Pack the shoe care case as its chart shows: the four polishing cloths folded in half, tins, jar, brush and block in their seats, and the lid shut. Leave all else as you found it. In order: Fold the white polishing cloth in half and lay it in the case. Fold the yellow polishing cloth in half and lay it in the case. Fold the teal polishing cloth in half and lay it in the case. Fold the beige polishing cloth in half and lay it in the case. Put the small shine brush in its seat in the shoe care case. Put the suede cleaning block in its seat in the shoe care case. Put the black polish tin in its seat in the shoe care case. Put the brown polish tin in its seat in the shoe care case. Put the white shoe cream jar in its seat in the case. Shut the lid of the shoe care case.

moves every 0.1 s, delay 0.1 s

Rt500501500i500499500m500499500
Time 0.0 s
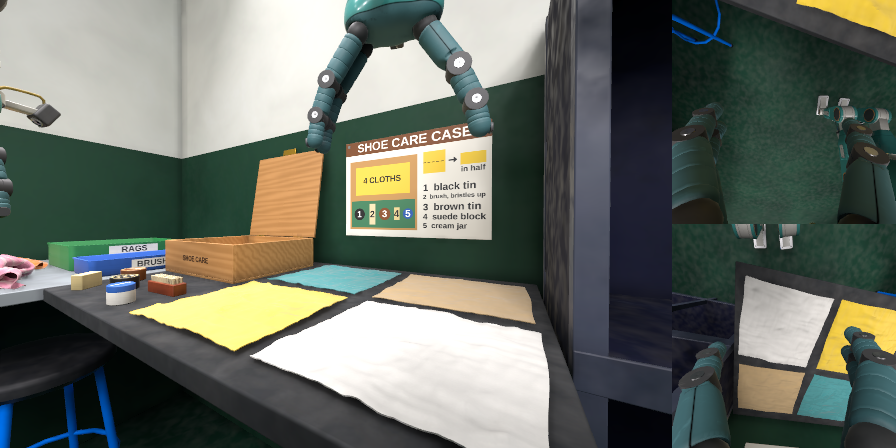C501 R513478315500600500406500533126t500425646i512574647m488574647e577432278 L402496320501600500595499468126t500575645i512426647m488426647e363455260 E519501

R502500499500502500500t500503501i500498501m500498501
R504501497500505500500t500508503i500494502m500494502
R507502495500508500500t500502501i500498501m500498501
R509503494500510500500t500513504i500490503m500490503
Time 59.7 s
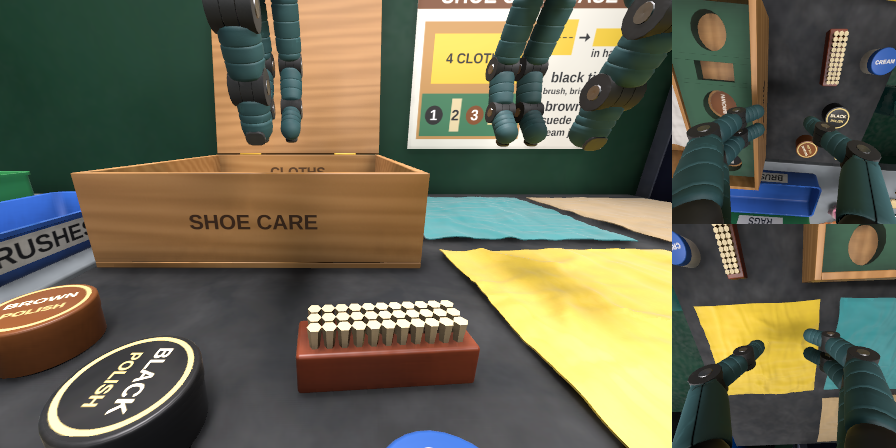C517 R536497300500600501500499600043t500469646i512529647m488530647e608431282 L488497299500600501500501400043t500531646i512470647m488470647e413446303 E500517

B498492500
B496486500
B495480500
B494476500
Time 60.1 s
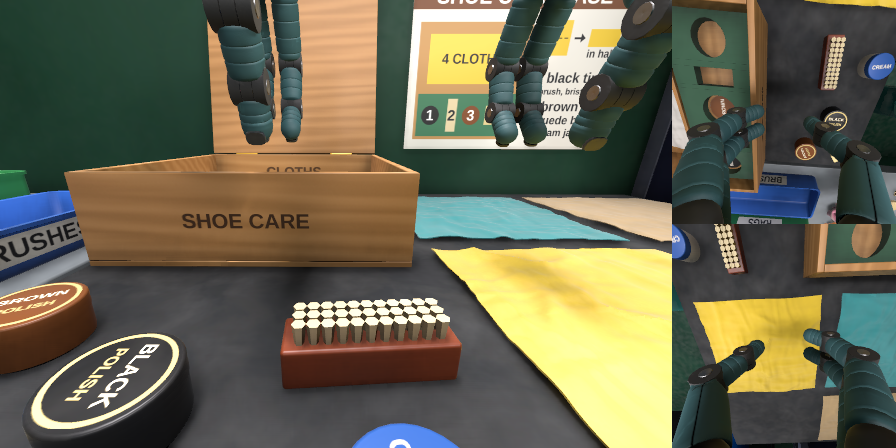C517 R536497300500600501500499600043t500469646i512529647m488530647e609431282 L488497299500600501500501400043t500531646i512470647m488470647e413446303 E500517

B492472500
B491469500
B491467500
B491465500
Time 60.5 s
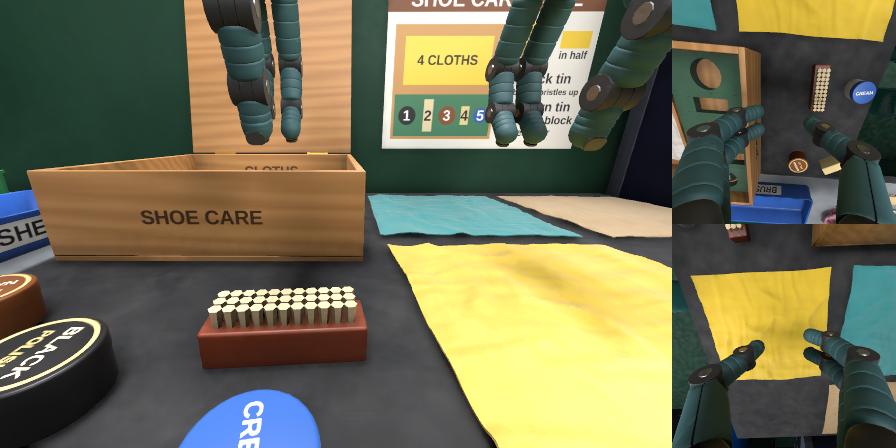C517 R536497300500600501500499600043t500469646i512529647m488530647e608431282 L488497299500600501500501400043t500531646i512470647m488470647e413446303 E500517

B491465500
B491466500
B491468500
B492470500
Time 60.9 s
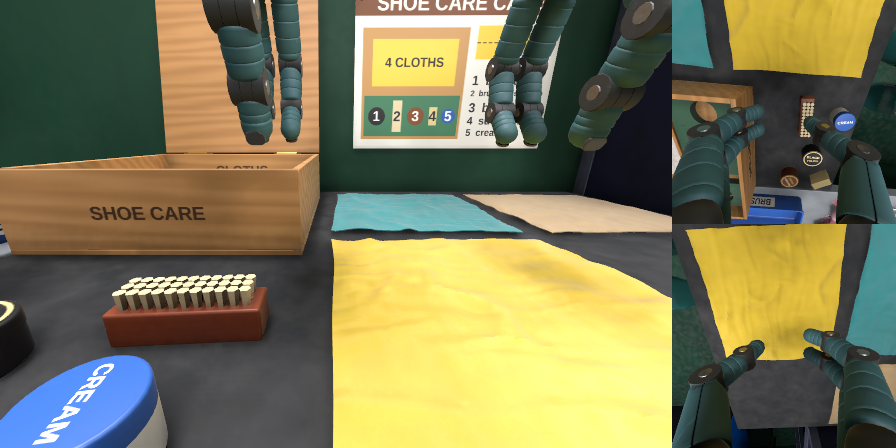C517 R536497300500600501500499600043t500469646i512529647m488530647e608431282 L488497299500600501500501400043t500531646i512470647m488470647e413446303 E500517

B493473500
B494477500
B495482500
B497488500
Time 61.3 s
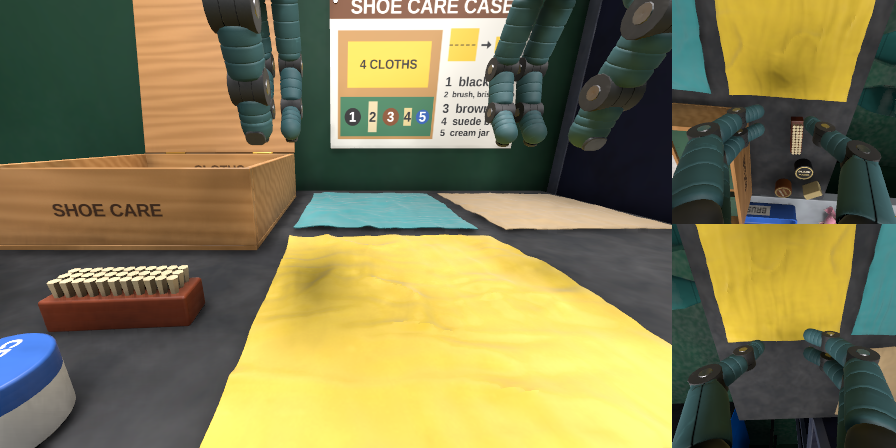C517 R536497300500600501500499600043t500469646i512529647m488530647e608431282 L488497299500600501500501400043t500531646i512470647m488470647e413446303 E500517

B498494500
hold
hold
hold
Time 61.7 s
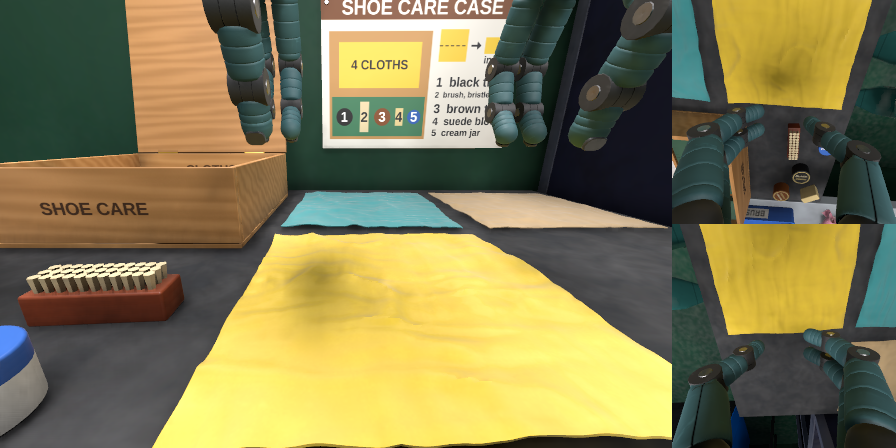C517 R536497300500600501500499600043t500469646i512529647m488530647e608432282 L488497299500600501500501400043t500531646i512470647m488470647e413446303 E500517

hold
hold
R500505500 L500505500
R500512499 L500512500
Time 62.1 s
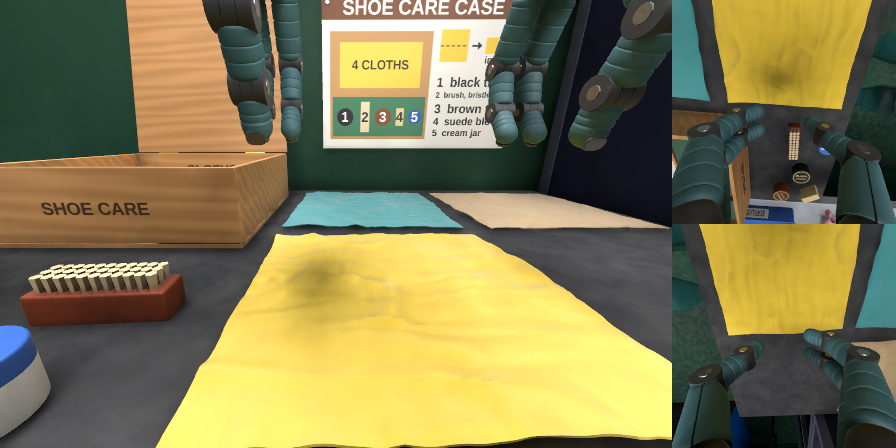C517 R536497300500600501500499600043t500469646i512529647m488530647e608432282 L488497299500600501500501400043t500531646i512470647m488470647e413446303 E500517

R501519499 L501519500
R501524500 L501524499
R501527500 L501527499
R501527499 L501527500
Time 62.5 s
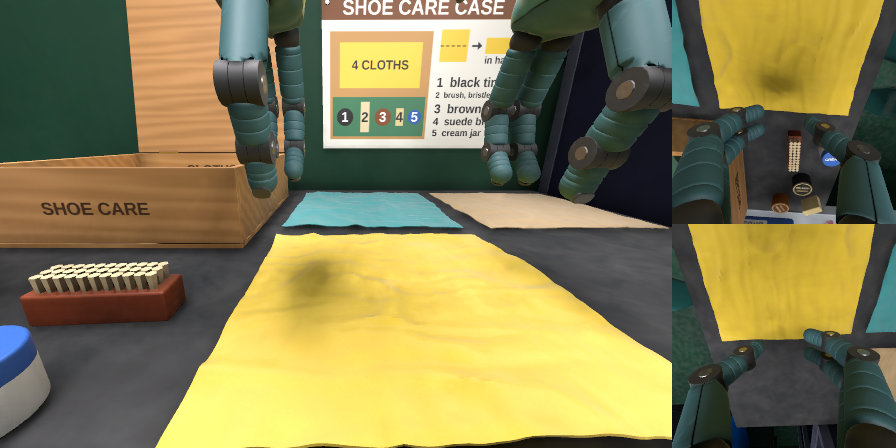C517 R537506300500600501500499600043t500469646i512529647m488530647e608435284 L488506299500600501500501400043t500531646i512470647m488470647e413450305 E500517

R501527499 L501527500
R501526500e498509506 L501526500
R501521500 L501521500
R500514499 L500514500e501503500
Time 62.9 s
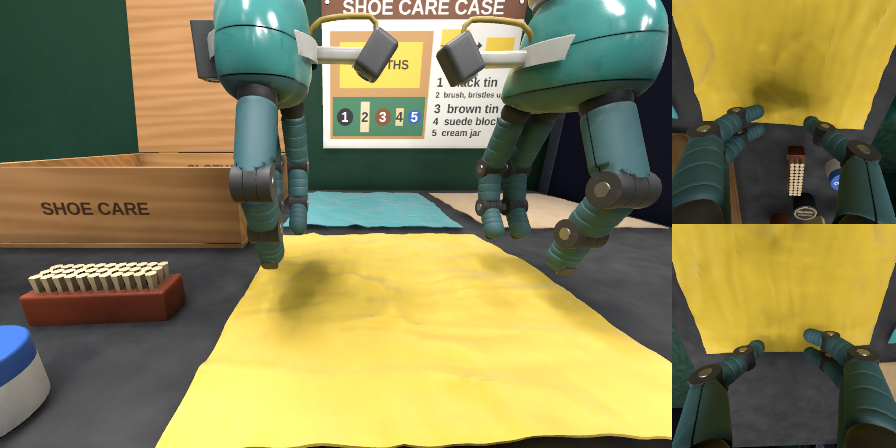C517 R537518299500600501500499600043t500469646i512529647m488530647e608440287 L489518299500600501500501400043t500531646i512470647m488470647e413457306 E500517

R500507499 L500507500
hold
hold
hold
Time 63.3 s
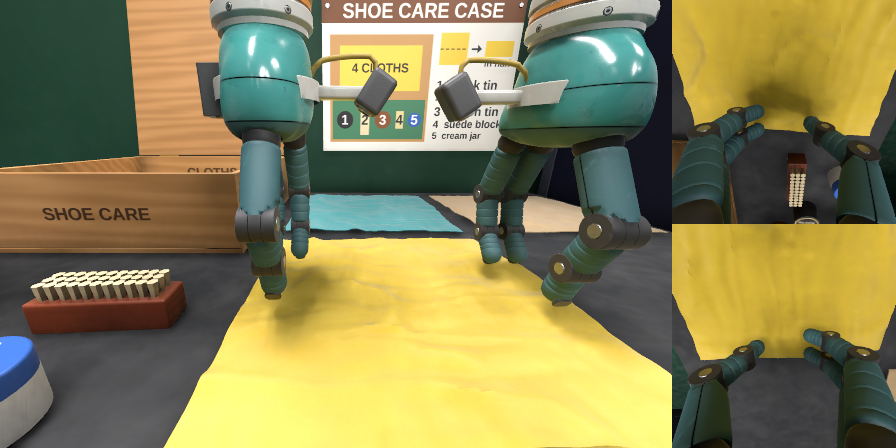C517 R537522299500600501500499600043t500469646i512529647m488530647e607442288 L489522299500600501500501400043t500531646i512470647m488470647e414460306 E500517

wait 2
R500502501500499500500 L500502499500499500500
R501505501 L501505499
R501506501 L501507499
R501505501500499500500 L501506499501499500500
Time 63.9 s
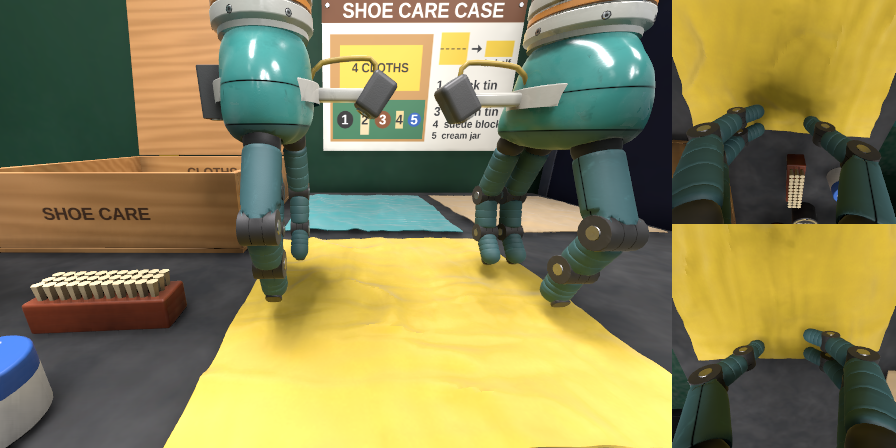C517 R537523299500600501499499600043t500469646i512529647m488530647e607442288 L489523298500600501501501400043t500531646i512470647m488470647e414460306 E500517

R501505501 L501506498
R501505501 L501506498
L501504499
R500501500
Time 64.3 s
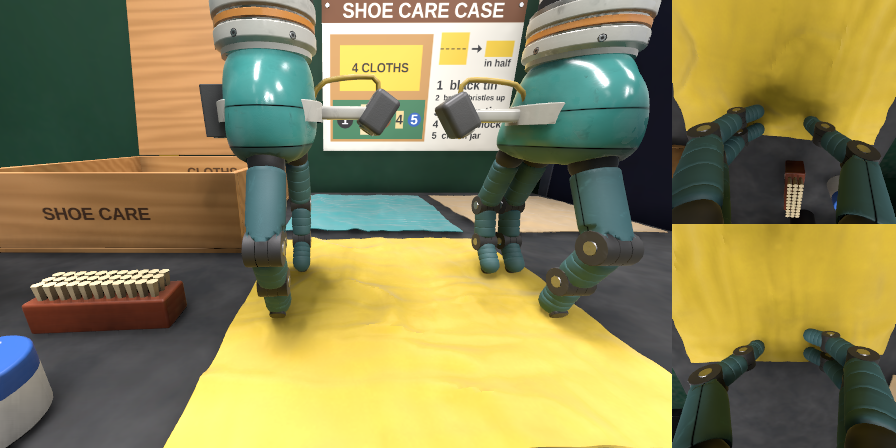C517 R538525300500600501498499600043t500469646i512529647m488530647e607444289 L489526298500600502502502400043t500531646i512470647m488470647e414462306 E500517

hold
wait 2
R500502500 L500502500
R500503500 L500503500
R500504500 L500504500
